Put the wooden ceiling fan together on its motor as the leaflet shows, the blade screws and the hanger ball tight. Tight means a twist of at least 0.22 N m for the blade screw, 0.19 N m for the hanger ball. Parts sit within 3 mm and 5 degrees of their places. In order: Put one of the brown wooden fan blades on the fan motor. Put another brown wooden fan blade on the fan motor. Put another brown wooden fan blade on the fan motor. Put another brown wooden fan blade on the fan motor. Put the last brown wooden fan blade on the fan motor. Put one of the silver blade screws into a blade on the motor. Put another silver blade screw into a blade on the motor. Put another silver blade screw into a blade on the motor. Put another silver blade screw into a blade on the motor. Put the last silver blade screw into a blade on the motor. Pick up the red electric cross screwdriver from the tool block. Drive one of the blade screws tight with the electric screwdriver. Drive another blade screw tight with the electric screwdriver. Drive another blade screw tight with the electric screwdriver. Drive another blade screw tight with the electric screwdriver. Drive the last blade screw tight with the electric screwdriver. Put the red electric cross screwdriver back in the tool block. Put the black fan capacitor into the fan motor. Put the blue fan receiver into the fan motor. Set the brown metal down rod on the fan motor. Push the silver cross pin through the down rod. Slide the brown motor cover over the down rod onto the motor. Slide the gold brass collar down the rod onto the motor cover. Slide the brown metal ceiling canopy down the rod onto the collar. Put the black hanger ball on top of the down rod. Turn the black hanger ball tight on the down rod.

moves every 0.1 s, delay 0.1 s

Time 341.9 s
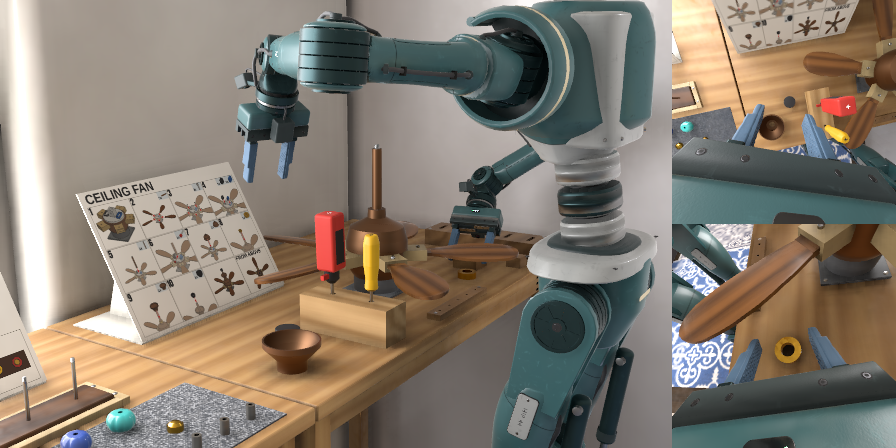C514 R571640719470567432409500541066e644558734 L470571615483594530586499551054e500516525

R500513500
hold
hold
hold
R500486500
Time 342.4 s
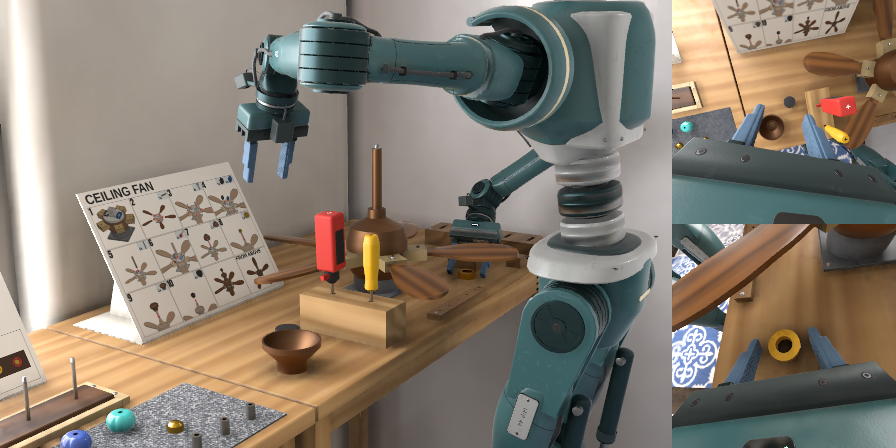C514 R571646719470568433409500541066e641561733 L470571615483594530586499551054e500516525

R500473500
R500469500
R501475500
R501486500
R500495500
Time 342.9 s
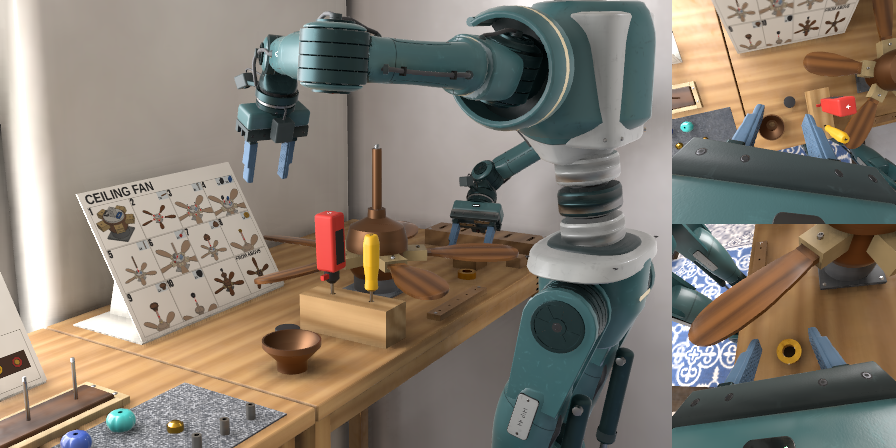C514 R571634719470568433409500541066e646555735 L470571615483594530586499551054e500516525

hold
hold
R499515500
R499529500
R500531500
